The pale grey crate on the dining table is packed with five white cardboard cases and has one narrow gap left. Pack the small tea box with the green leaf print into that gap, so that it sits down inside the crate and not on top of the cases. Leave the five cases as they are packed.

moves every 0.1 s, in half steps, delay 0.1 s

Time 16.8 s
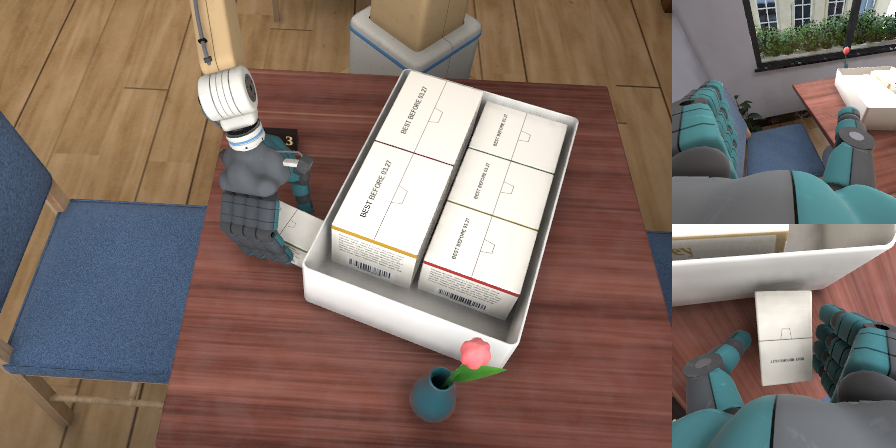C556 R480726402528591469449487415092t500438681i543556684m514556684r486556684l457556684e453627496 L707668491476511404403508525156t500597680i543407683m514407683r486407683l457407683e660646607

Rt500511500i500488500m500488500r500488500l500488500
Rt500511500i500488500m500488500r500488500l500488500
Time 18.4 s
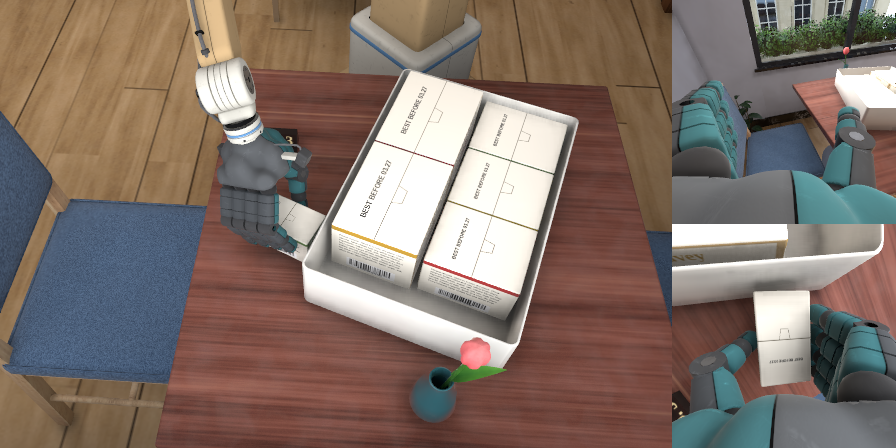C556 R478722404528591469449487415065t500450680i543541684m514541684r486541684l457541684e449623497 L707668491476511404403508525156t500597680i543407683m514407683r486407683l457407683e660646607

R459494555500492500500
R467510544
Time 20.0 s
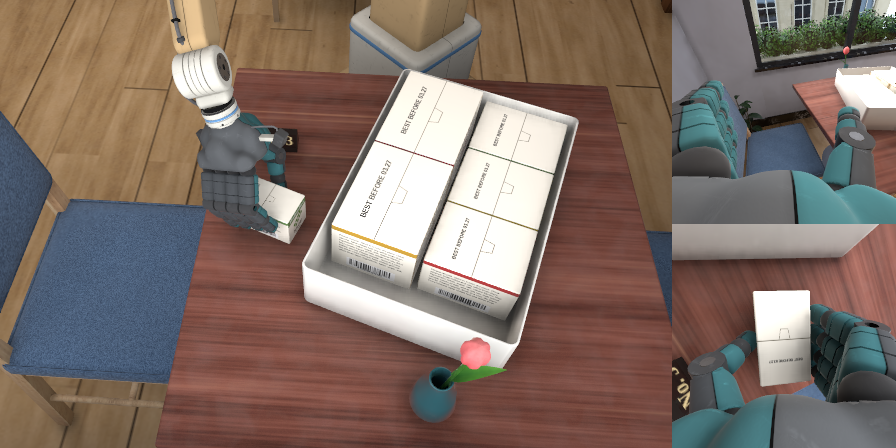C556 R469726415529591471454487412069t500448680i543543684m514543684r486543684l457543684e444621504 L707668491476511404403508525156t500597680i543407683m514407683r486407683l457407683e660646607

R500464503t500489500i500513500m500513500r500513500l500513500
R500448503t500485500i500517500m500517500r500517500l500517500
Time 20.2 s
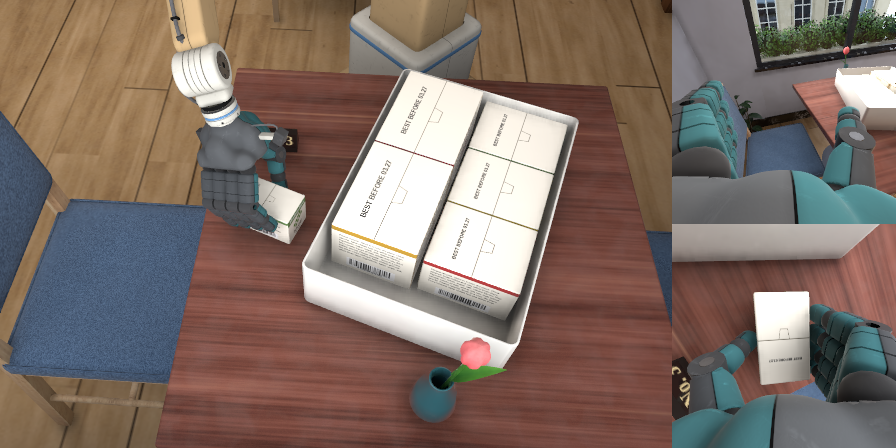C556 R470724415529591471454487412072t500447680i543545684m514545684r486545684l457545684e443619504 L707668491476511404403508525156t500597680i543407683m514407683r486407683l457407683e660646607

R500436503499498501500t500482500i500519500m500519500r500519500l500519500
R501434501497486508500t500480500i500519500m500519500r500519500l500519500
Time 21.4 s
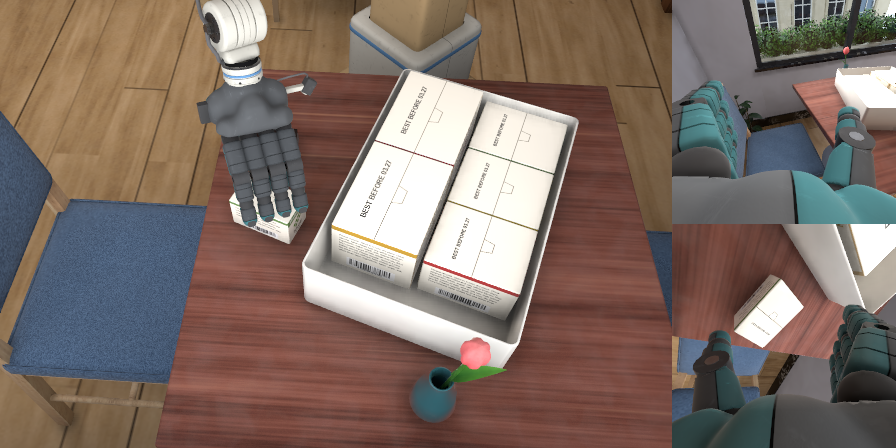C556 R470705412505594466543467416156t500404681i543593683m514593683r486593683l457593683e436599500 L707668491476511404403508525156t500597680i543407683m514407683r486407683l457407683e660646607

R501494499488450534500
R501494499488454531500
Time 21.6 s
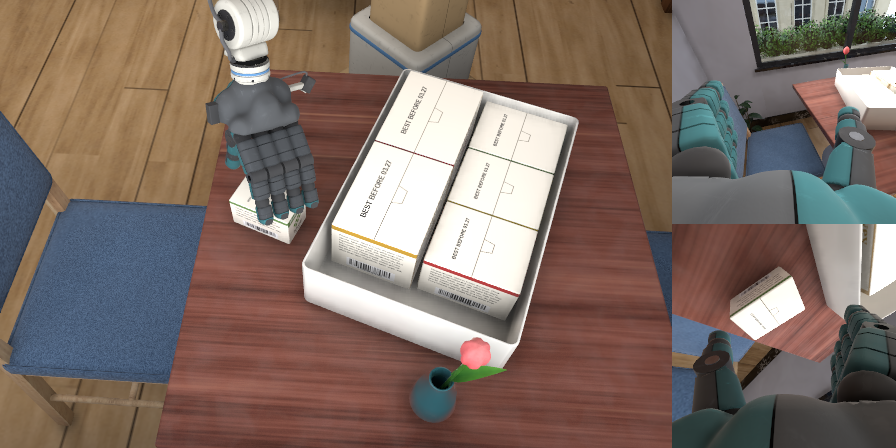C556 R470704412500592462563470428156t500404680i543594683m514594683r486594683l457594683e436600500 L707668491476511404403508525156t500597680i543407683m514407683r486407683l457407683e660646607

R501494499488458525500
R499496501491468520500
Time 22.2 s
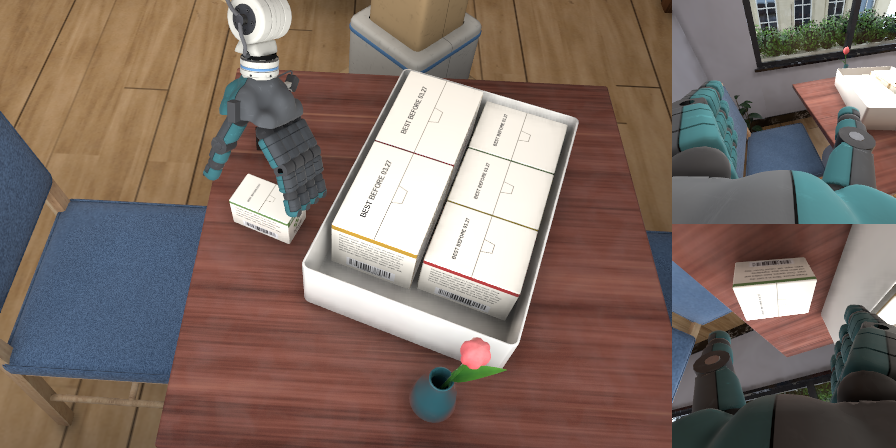C556 R470704411494588452589483458156t500404680i543594683m514594683r486594683l457594683e436603503 L707668491476511404403508525156t500597680i543407683m514407683r486407683l457407683e660646607

hold
R500512503t500503500i500497500m500497500r500497500l500497500
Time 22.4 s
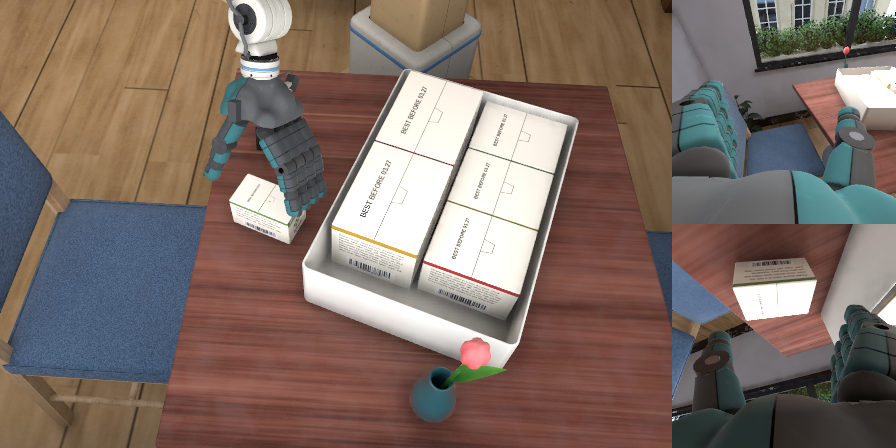C556 R470704411494588452590483459156t500404680i543594683m514594683r486594683l457594683e436603503 L707668491476511404403508525156t500597680i543407683m514407683r486407683l457407683e660646607

R500532503t500505500i500494500m500494500r500494500l500494500
R500546503500500500500
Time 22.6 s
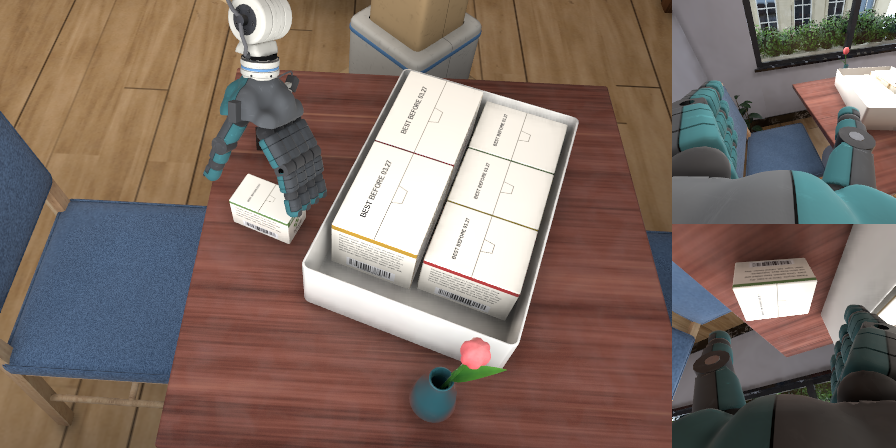C556 R470705411494588452590483459156t500404681i543593683m514593683r486593683l457593683e436605504 L707668491476511404403508525156t500597680i543407683m514407683r486407683l457407683e660646607

R500552503500498500500t500504499i500495500m500495500r500495500l500495500
R501546504t500504499i500496500m500496500r500496500l500496500
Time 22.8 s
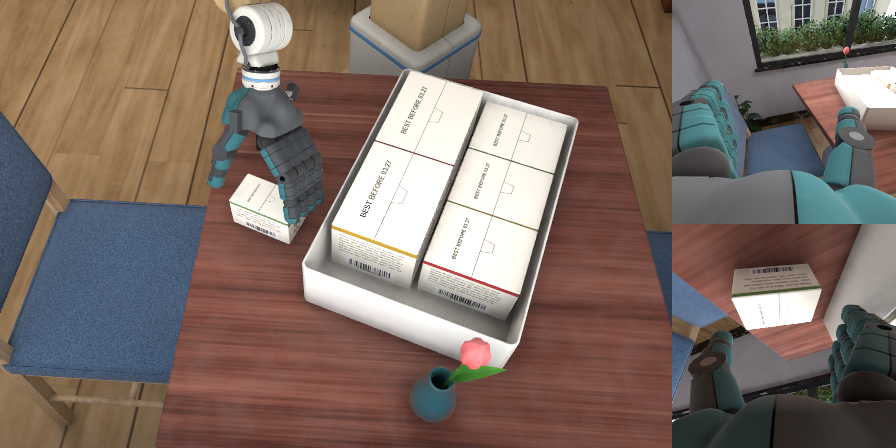C556 R470713411494588452590483459154t500408681i543588683m514588683r486588683l457588683e439616507 L707668491476511404403508525156t500597680i543407683m514407683r486407683l457407683e660646607

R501534504t500502500i500499500m500499500r500499500l500499500
R501514504t500503501i500498500m500498500r500498500l500498500
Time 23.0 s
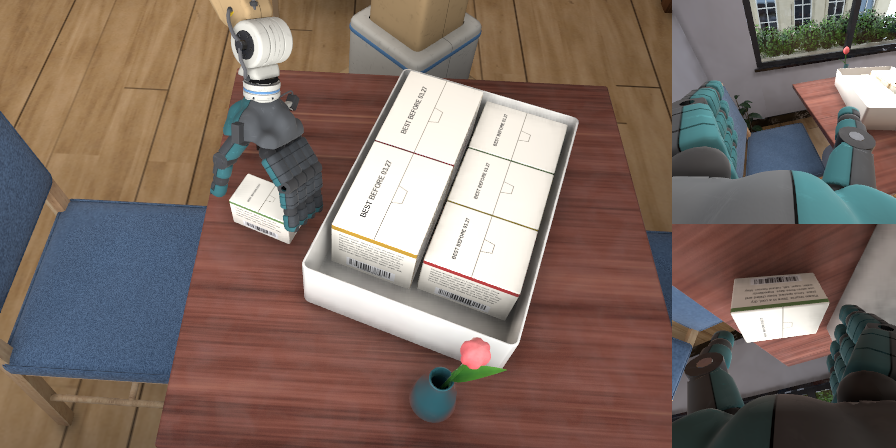C556 R470717411495588453590483459150t500410681i543586684m514586684r486586684l457586684e440619508 L707668491476511404403508525156t500597680i543407683m514407683r486407683l457407683e660646607

R501502504t500502500i500499500m500499500r500499500l500499500
Rt500503500
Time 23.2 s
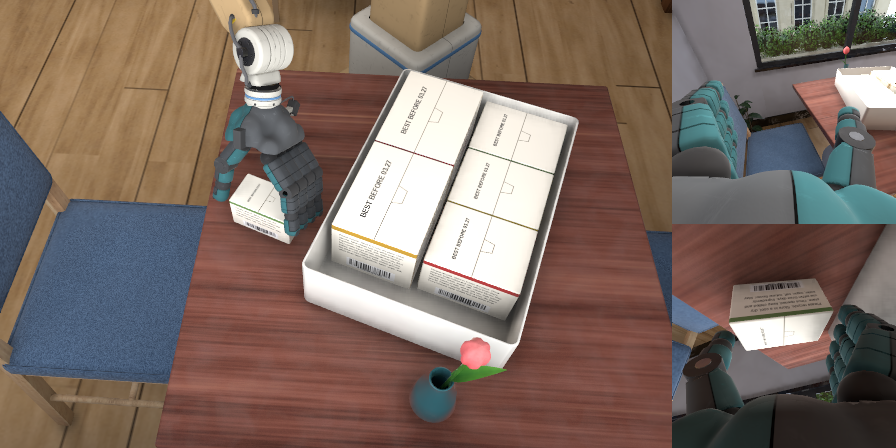C556 R470720411495588452590483459148t500411681i543585684m514585684r486585684l457585684e442621508 L707668491476511404403508525156t500597680i543407683m514407683r486407683l457407683e660646607

Rt500505502i500498501m500498501r500498501l500498501
Rt500501500i500498500m500498500r500498500l500498500
Rt500506500i500492500m500492500r500492500l500492500
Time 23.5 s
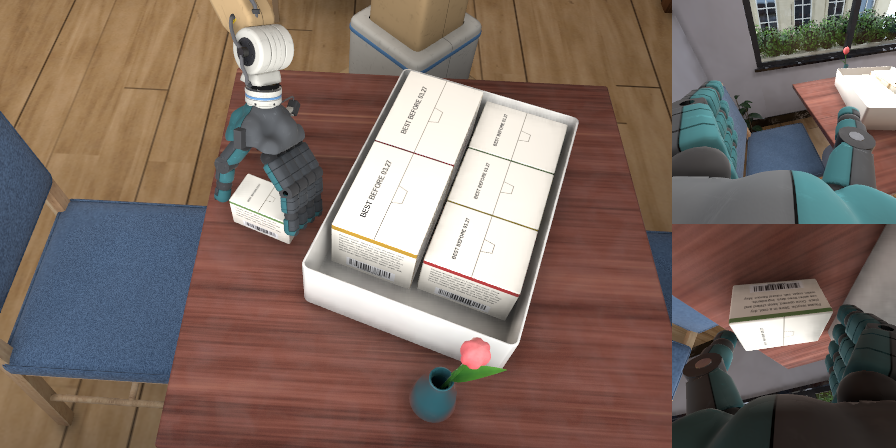C556 R470720411495588452590483459143t500414681i543584684m514584684r486584684l457584684e442621509 L707668491476511404403508525156t500597680i543407683m514407683r486407683l457407683e660646607

Rt500509499i500489500m500489500r500489500l500489500
Rt500509499i500489500m500489500r500489500l500489500
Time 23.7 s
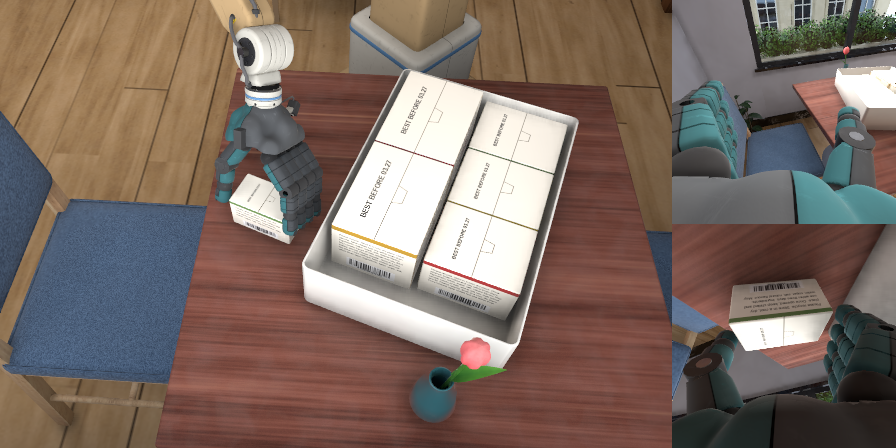C556 R470720411495588452590483459136t500417681i543579684m514579684r486579684l457579684e442621508 L707668491476511404403508525156t500597680i543407683m514407683r486407683l457407683e660646607

Rt500509499i500489500m500489500r500489500l500489500
Rt500510499i500489499m500489499r500489499l500489499
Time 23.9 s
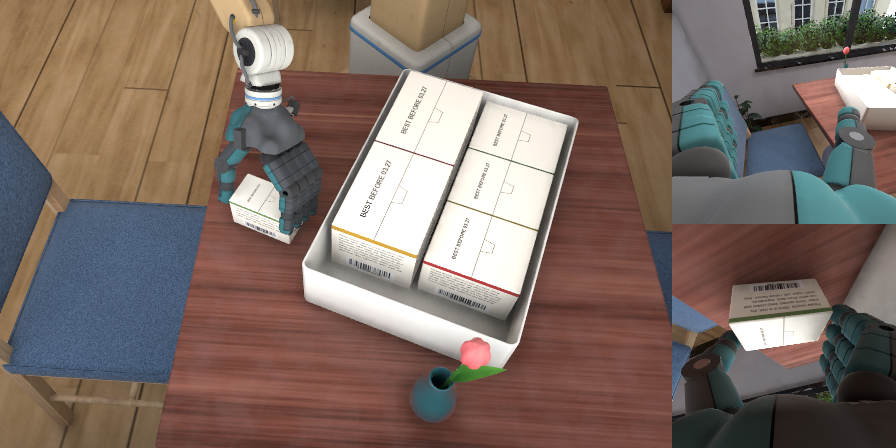C556 R470719411495588452590483459124t500423681i543572684m514572684r486572684l457572684e442621508 L707668491476511404403508525156t500597680i543407683m514407683r486407683l457407683e660646607

Rt500511500i500489500m500489500r500489500l500489500
Rt500501500i500502500m500502500r500502500l500502500
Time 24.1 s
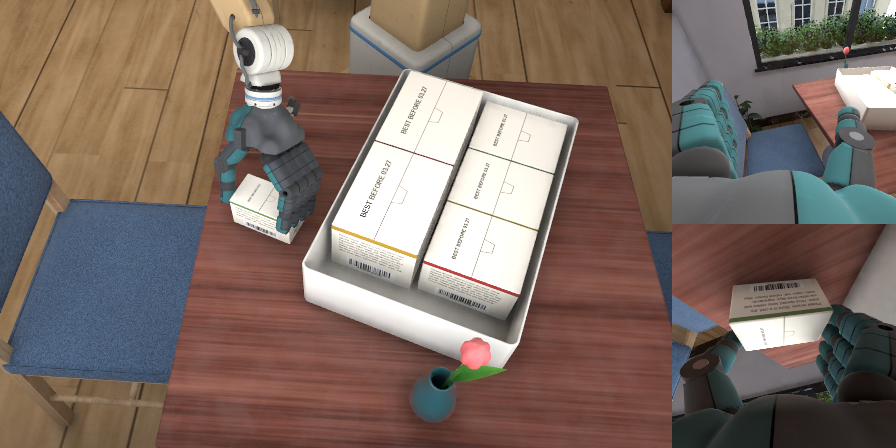C556 R470719411495588452590483459115t500425680i543567684m514567684r486567684l457567684e442621508 L707668491476511404403508525156t500597680i543407683m514407683r486407683l457407683e660646607

Rt500505501i500502500m500503500r500502500l500502500
Rt500508502i500500501m500501501r500500501l500500501
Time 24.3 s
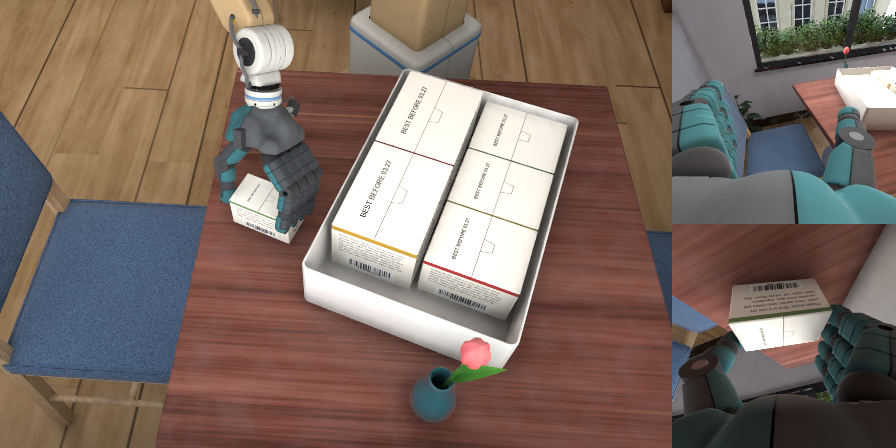C556 R470720411495588452590483459116t500425680i543567684m514567684r486567684l457567684e442621508 L707668491476511404403508525156t500597680i543407683m514407683r486407683l457407683e660646607

Rt500509501m500498500
Rt500510501i500495500m500495500r500495500l500495500
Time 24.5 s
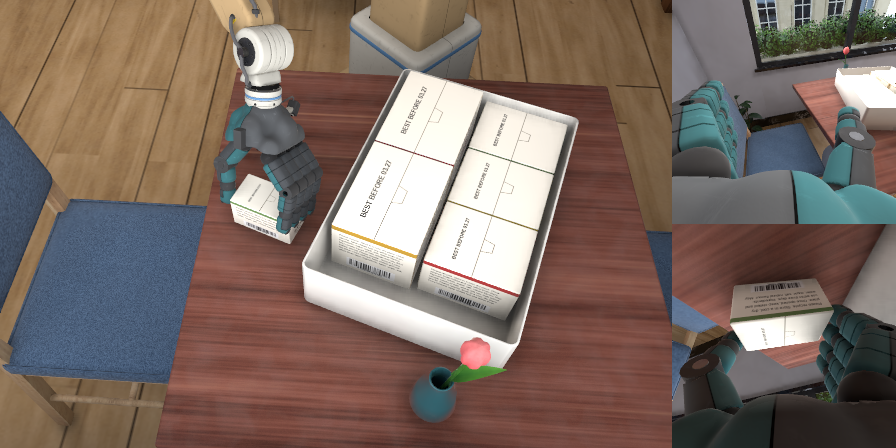C556 R470720411495588452590483459115t500427681i543569684m514569684r486569684l457569684e442621508 L707668491476511404403508525156t500597680i543407683m514407683r486407683l457407683e660646607

hold
Rm500494500
Rm500495500
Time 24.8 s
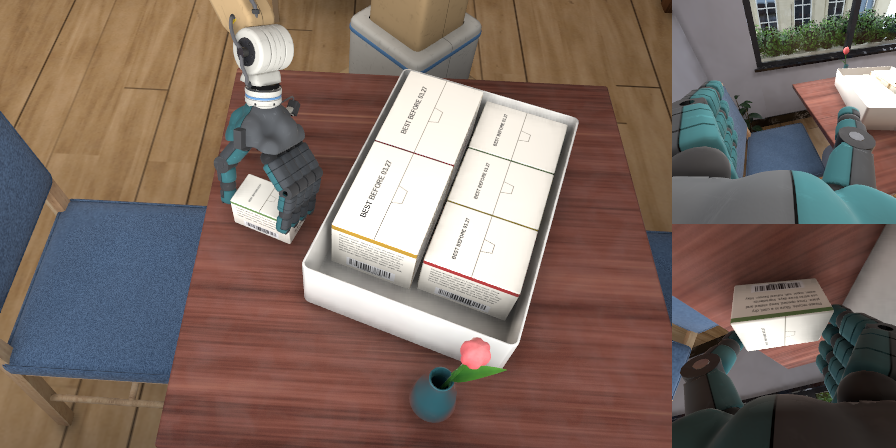C556 R470720411495588452590483459114t500428681i543567684m514568684r486567684l457567684e442621508 L707668491476511404403508525156t500597680i543407683m514407683r486407683l457407683e660646607

R500492503501498501500
R500478503501492507500
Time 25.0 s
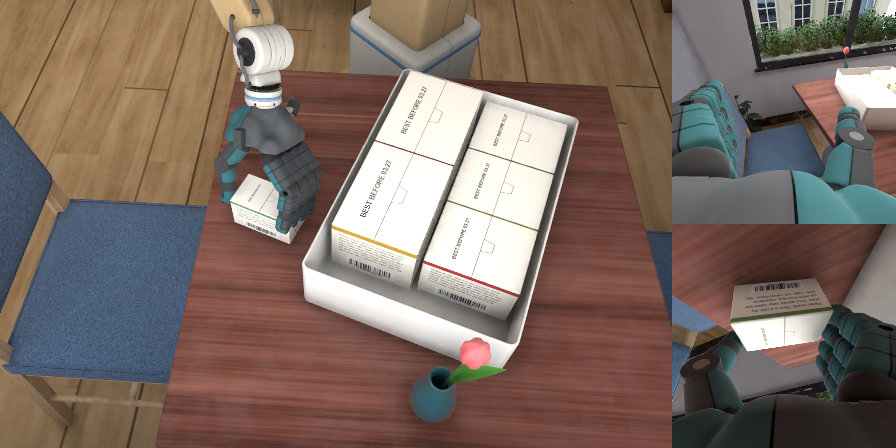C556 R470720411495588452590483459113t500428681i543567683m514567683r486567683l457567683e442621508 L707668491476511404403508525156t500597680i543407683m514407683r486407683l457407683e660646607

R500458503501482516500
R500432503502468528500
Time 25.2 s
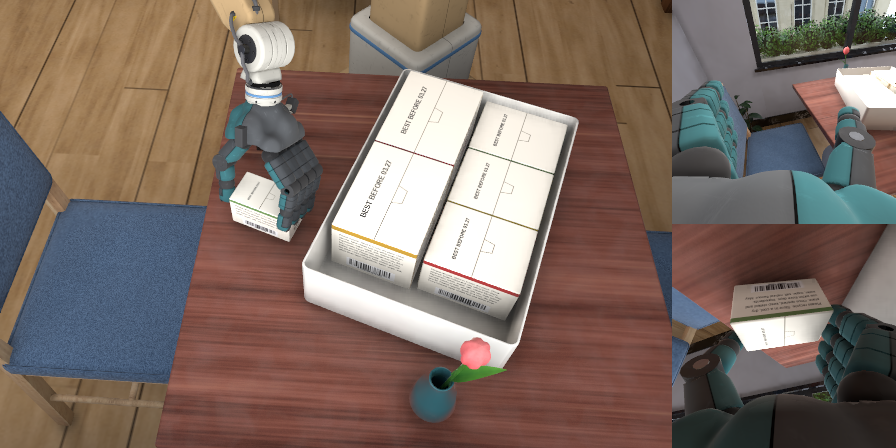C556 R470717411494588453592487463113t500428681i543567683m514567683r486567683l457567683e441620508 L707668491476511404403508525156t500597680i543407683m514407683r486407683l457407683e660646607

R500410503504458537500
R503396503504452543500
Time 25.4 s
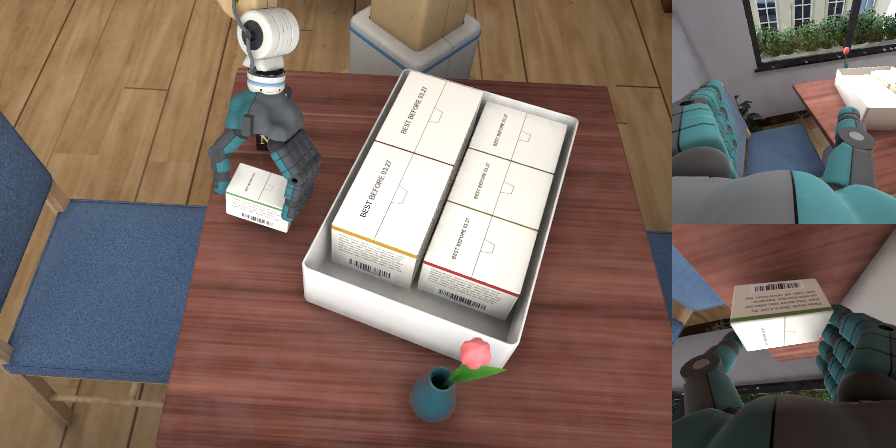C556 R470709411490587452597499477113t500428681i543567683m514567683r486567683l457567683e439614506 L707668491476511404403508525156t500597680i543407683m514407683r486407683l457407683e660646607

R503392503506450544500
R504392499506450544500
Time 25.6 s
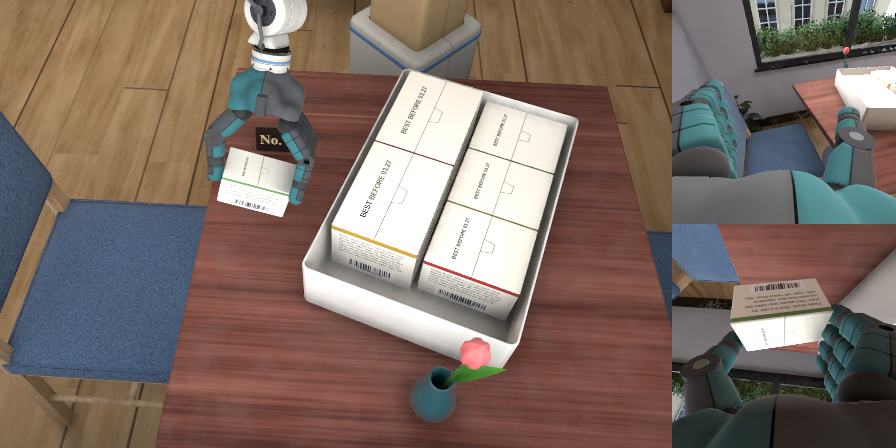C556 R471698411485586451599515495113t500428681i543567683m514567683r486567683l457567683e436603502 L707668491476511404403508525156t500597680i543407683m514407683r486407683l457407683e660646607

R514394492506454541500
R537410479503468530500
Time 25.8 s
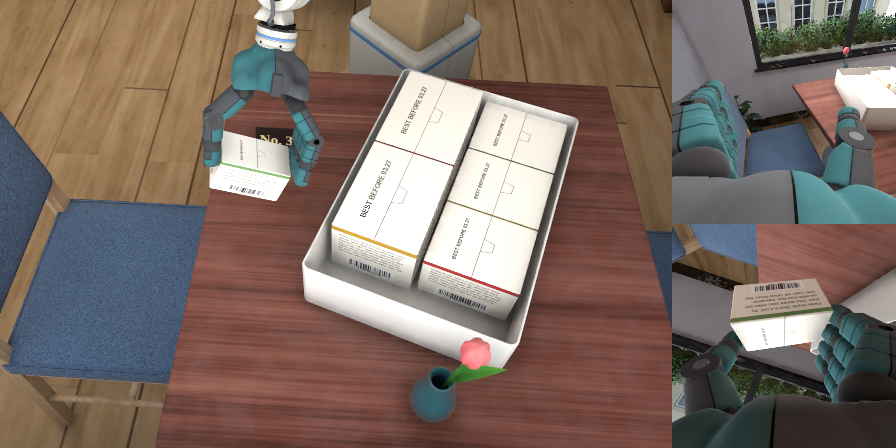C556 R471686410480584450594531514113t500428681i543567683m514567683r486567683l457567683e436589496 L707668491476511404403508525156t500597680i543407683m514407683r486407683l457407683e660646607

R559428461500482514500
R572456449497500497500
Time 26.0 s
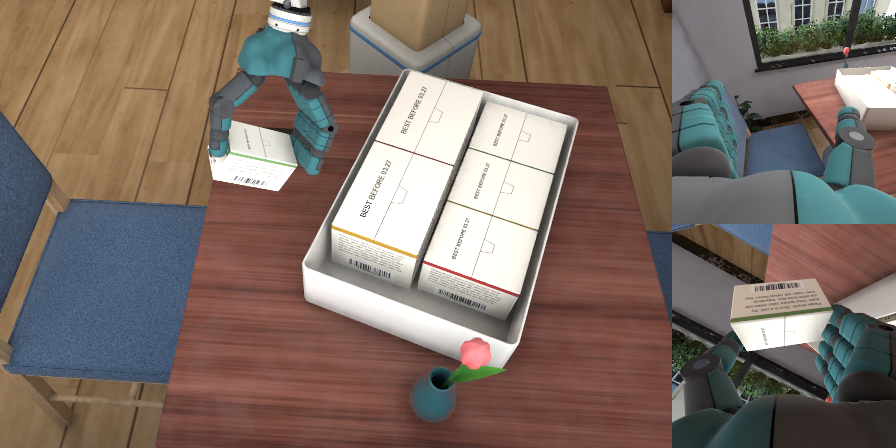C556 R477678407478583448589539524113t500428681i543567683m514567683r486567683l457567683e439579491 L707668491476511404403508525156t500597680i543407683m514407683r486407683l457407683e660646607

R581480443498514483500
R585496442497522476500
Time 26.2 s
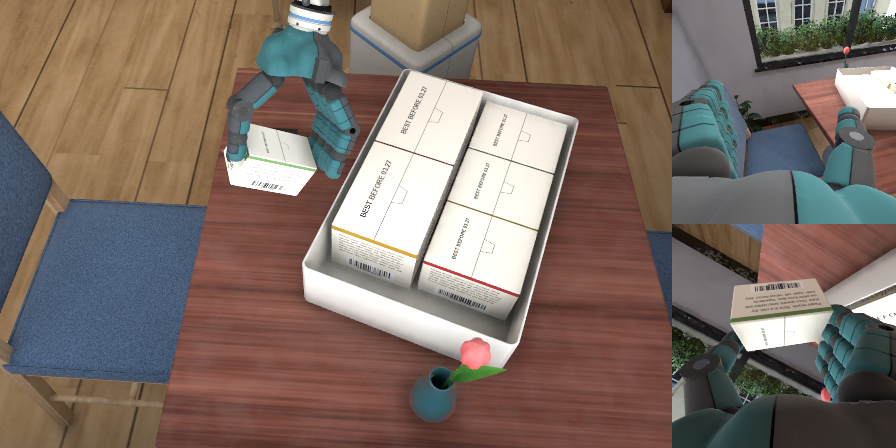C556 R485674401479583448591536522113t500428681i543567683m514567683r486567683l457567683e441586489 L707668491476511404403508525156t500597680i543407683m514407683r486407683l457407683e660646607

R591500442494524476500
R591500442494522476500
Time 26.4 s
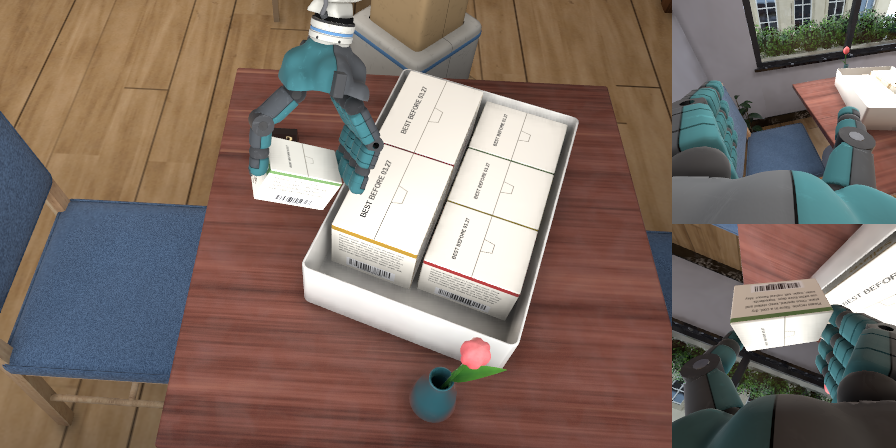C556 R494675394483585450595528513113t500428681i543567683m514567683r486567683l457567683e446601486 L707668491476511404403508525156t500597680i543407683m514407683r486407683l457407683e660646607

R590500443494522476500
R590500443494524476500
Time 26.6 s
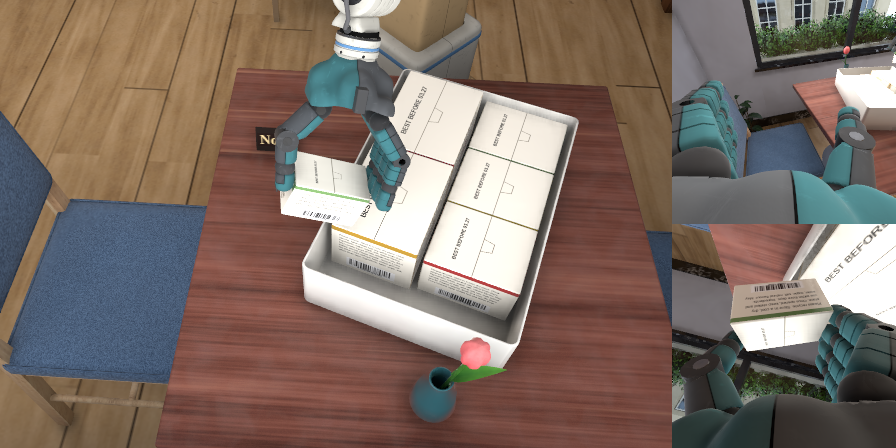C556 R505675387486585450598519505113t500428681i543567683m514567683r486567683l457567683e455614483 L707668491476511404403508525156t500597680i543407683m514407683r486407683l457407683e660646607

R590502443494524476500
R587504443494524476500
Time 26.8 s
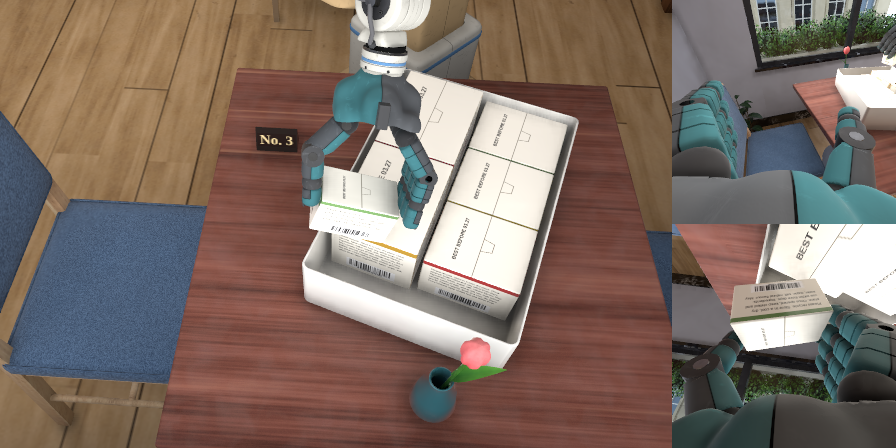C556 R515676381489586450599510496113t500428681i543567683m514567683r486567683l457567683e465622479 L707668491476511404403508525156t500597680i543407683m514407683r486407683l457407683e660646607

R585506442492524474500
R584508443492522474500
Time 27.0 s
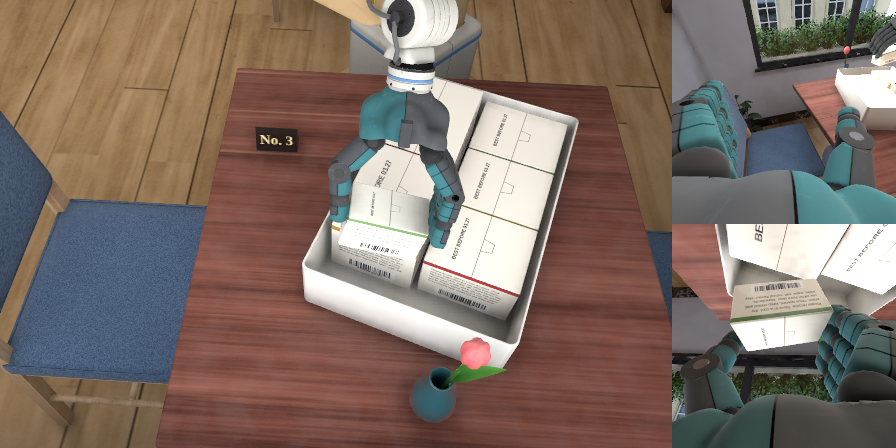C556 R524677374492586450599501486113t500428681i543567683m514567683r486567683l457567683e477627475 L707668491476511404403508525156t500597680i543407683m514407683r486407683l457407683e660646608

R582510445494522476500
R575512452495520477500
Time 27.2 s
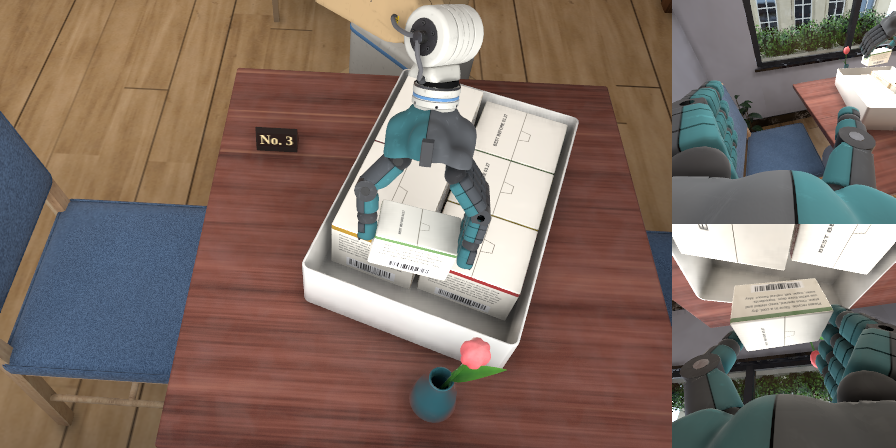C556 R534679368496586449597491478113t500428681i543567683m514567683r486567683l457567683e487630472 L707668491476511404403508525156t500597680i543407683m514407683r486407683l457407683e660646608

R565512458495518480500
R545510469495514486500
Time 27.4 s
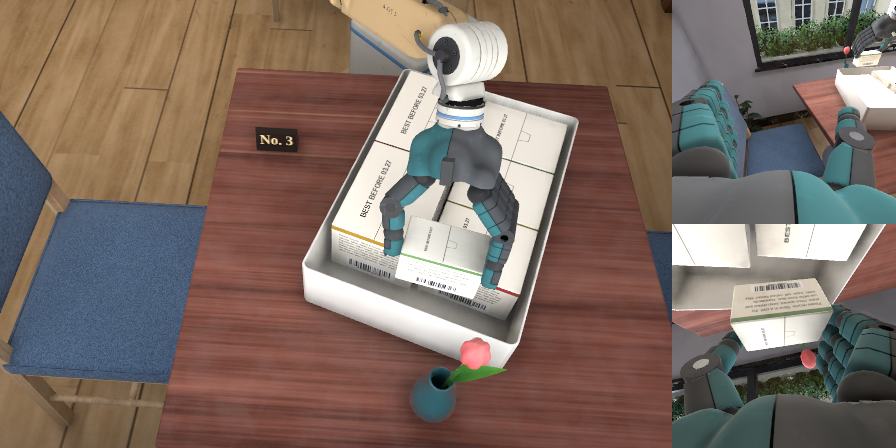C556 R542681362499586448594484471113t500428681i543567683m514567683r486567683l457567683e498630468 L707669491476511404403508525156t500597680i543407683m514407683r486407683l457407683e660646608

R527504482495508491500
R510500493496504496500
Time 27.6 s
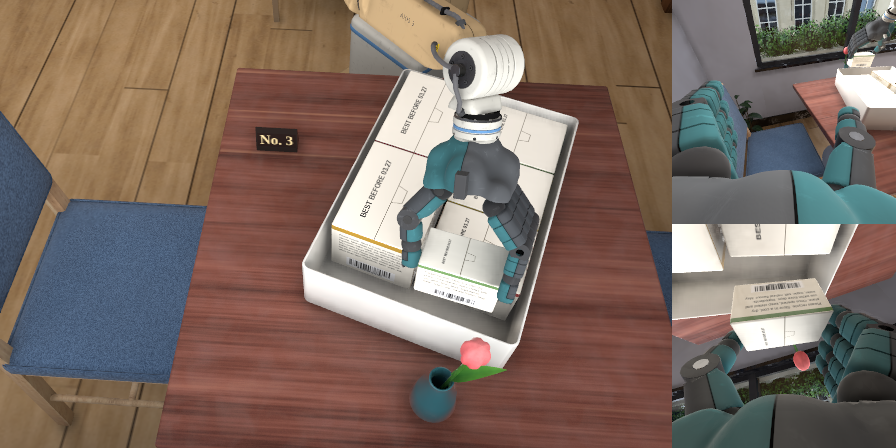C556 R548682359501585448592479467113t500428681i543567683m514567683r486567683l457567683e505630467 L707669491476511404403508525156t500597680i543407683m514407683r486407683l457407683e660646608

hold
hold
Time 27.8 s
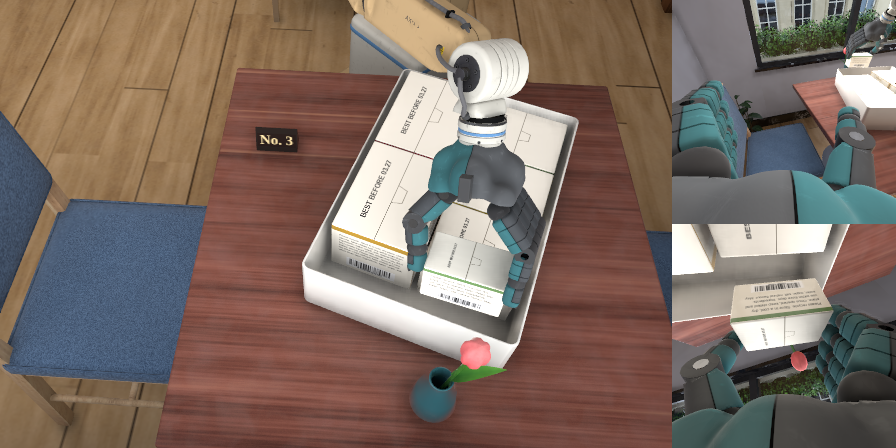C556 R549682358501585447591478466113t500428681i543567683m514567683r486567683l457567683e507630466 L707668491476511404403508525156t500597680i543407683m514407683r486407683l457407683e660646608

hold
hold
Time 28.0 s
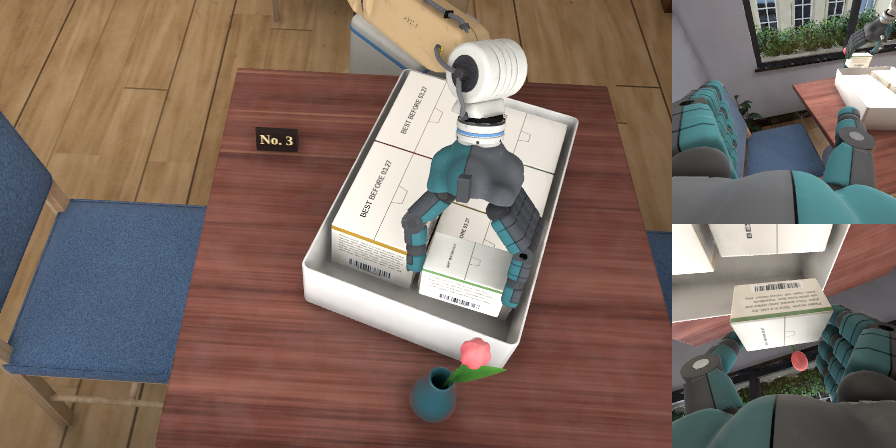C556 R548683358501585447591478466113t500428681i543567683m514567683r486567683l457567683e507630466 L707668491476511404403508525156t500597680i543407683m514407683r486407683l457407683e660646608

hold
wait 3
R496510504497500494500
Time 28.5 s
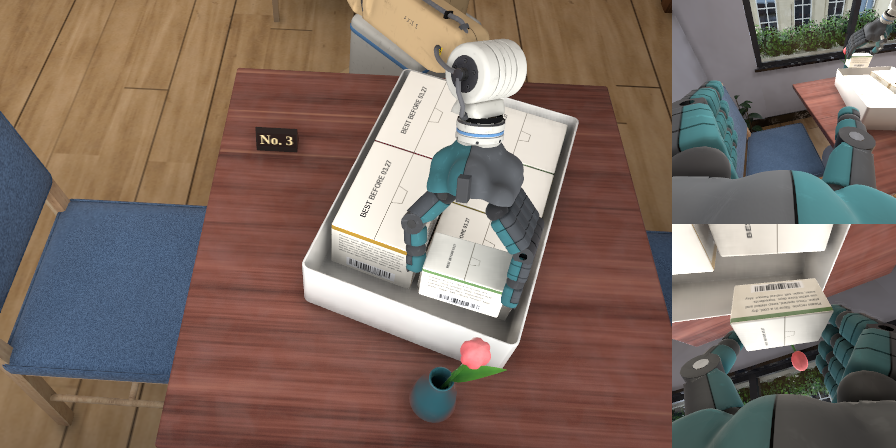C556 R548683358501584446591477466113t500428681i543567683m514567683r486567683l457567683e506630466 L707668491476511404403508525156t500597680i543407683m514407683r486407683l457407683e660646608

R496528504496500490500
R493548504496500487500
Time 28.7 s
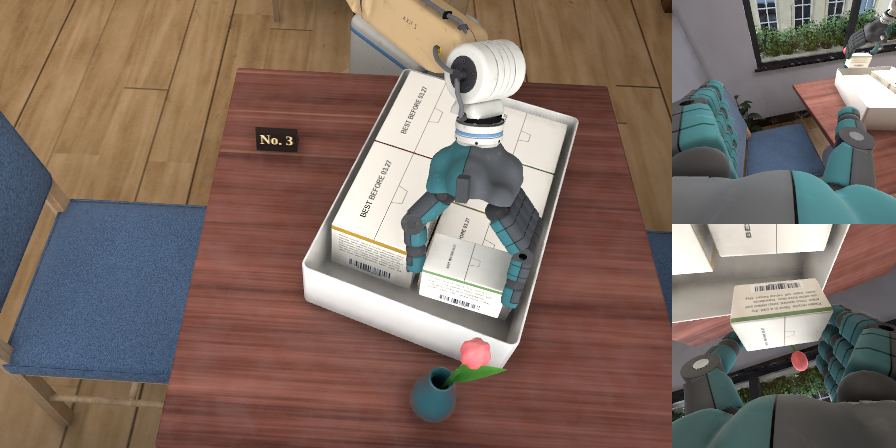C556 R548684358502584446591476467113t500428681i543567683m514567683r486567683l457567683e506630467 L707668491476511404403508525156t500597680i543407683m514407683r486407683l457407683e660646608

R494558505495500486500
R493566507493500484500
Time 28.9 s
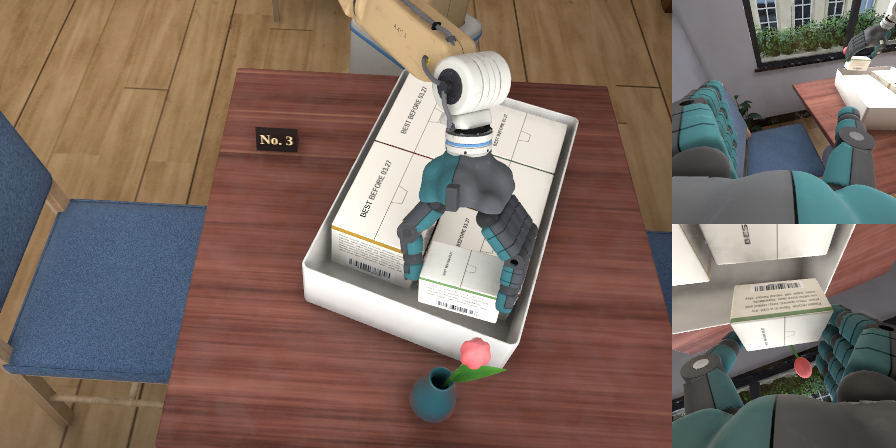C556 R547689358506583445590471467113t500428681i543567683m514567683r486567683l457567683e504632468 L707668491476511404403508525156t500597680i543407683m514407683r486407683l457407683e660646608

R493566507493500487500
R494558505495500489500
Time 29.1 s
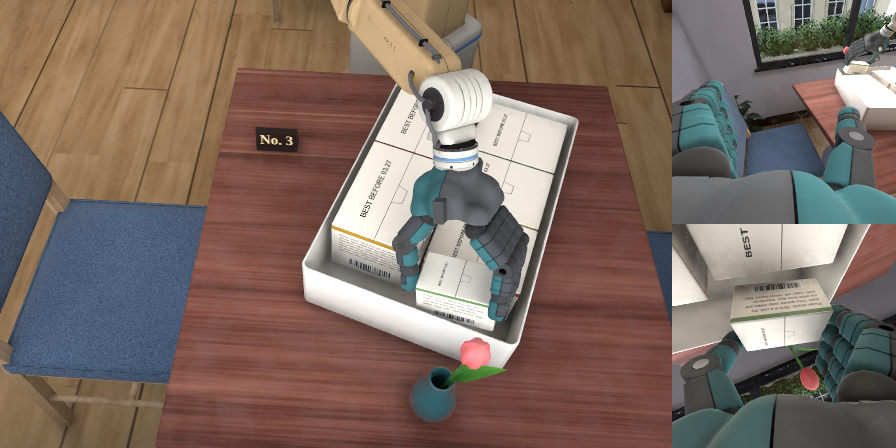C556 R547697358511582443588466467113t500428681i543567683m514567683r486567683l457567683e503634471 L707668491476511404403508525156t500597680i543407683m514407683r486407683l457407683e660646608

R498554507496500490500
R498542507
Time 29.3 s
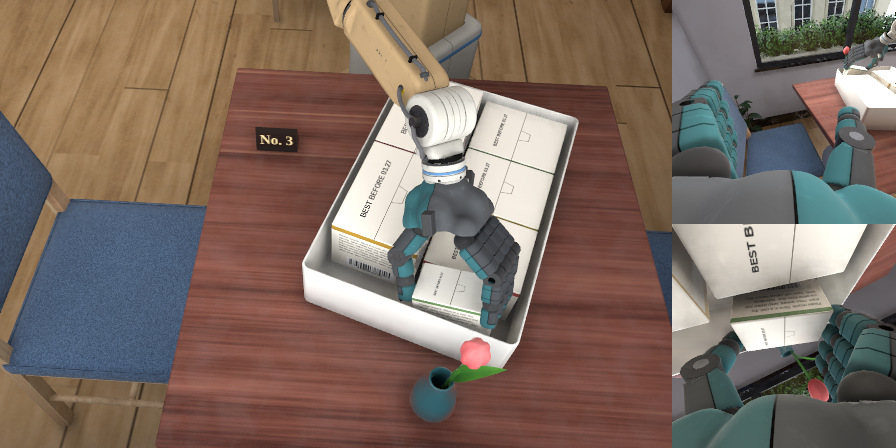C556 R546704358514580442586461468113t500428681i543567683m514567683r486567683l457567683e504636472 L707668491476511404403508525156t500597680i543407683m514407683r486407683l457407683e660646608

R498530504
R498522504
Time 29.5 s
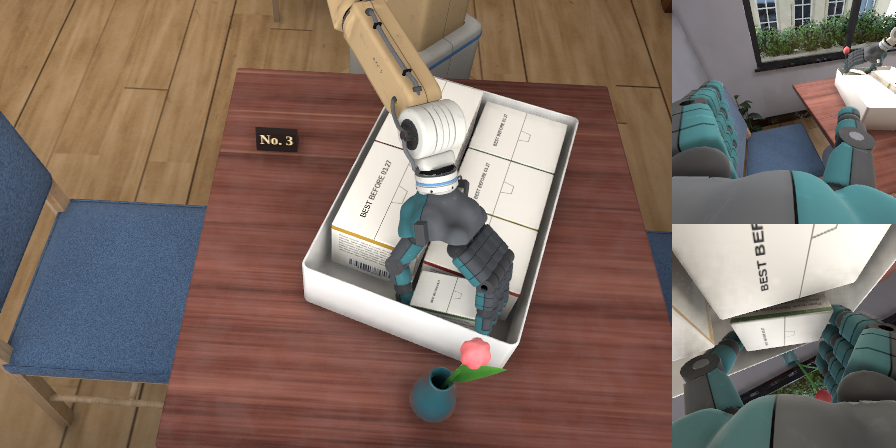C556 R546710358516579441585459468113t500428681i543567683m514567683r486567683l457567683e505637473 L707668491476511404403508525156t500597680i543407683m514407683r486407683l457407683e660646608

R500520506
R500508506
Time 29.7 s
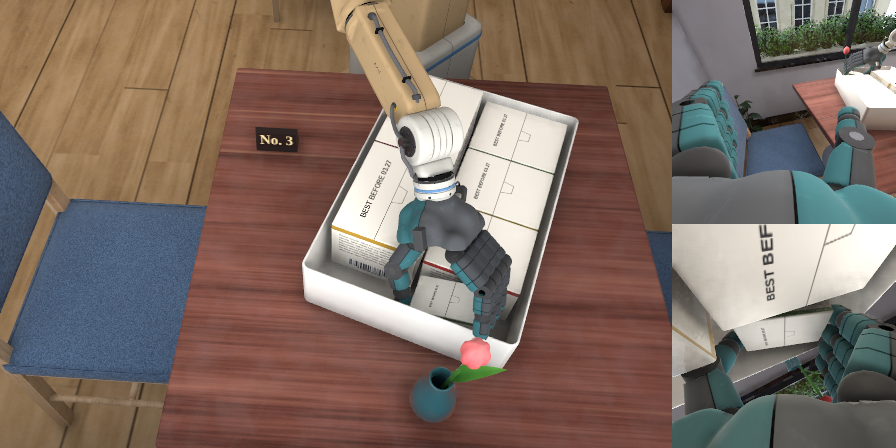C556 R546713358516579441586459468113t500428681i543567683m514567683r486567683l457567683e507637473 L707668491476511404403508525156t500597680i543407683m514407683r486407683l457407683e660646608

hold
hold
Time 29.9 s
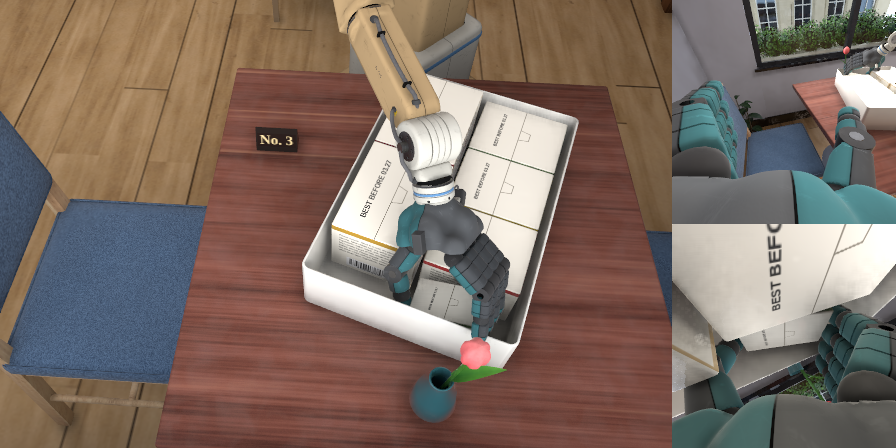C556 R546715358516579441586459468113t500428681i543567683m514567683r486567683l457567683e508637472 L707668491476511404403508525156t500597680i543407683m514407683r486407683l457407683e660646608

hold
hold
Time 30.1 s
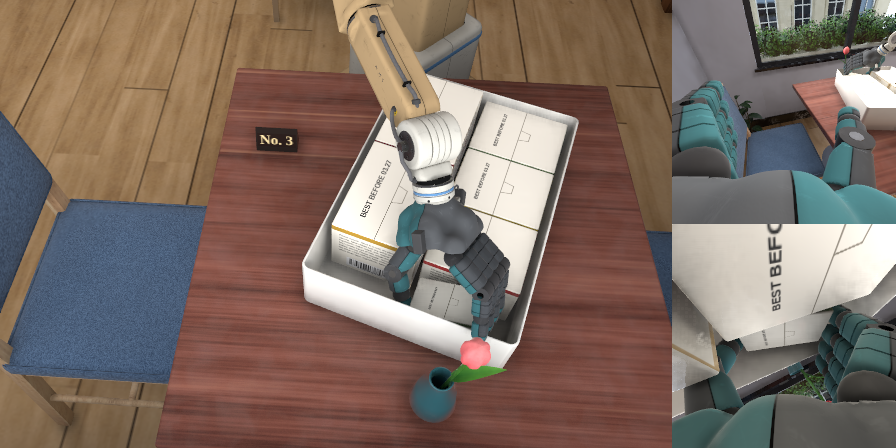C556 R546715358516579441586459468113t500428681i543567683m514567683r486567683l457567683e508637473 L707668491476511404403508525156t500597680i543407683m514407683r486407683l457407683e660646608

R501492504
hold
hold
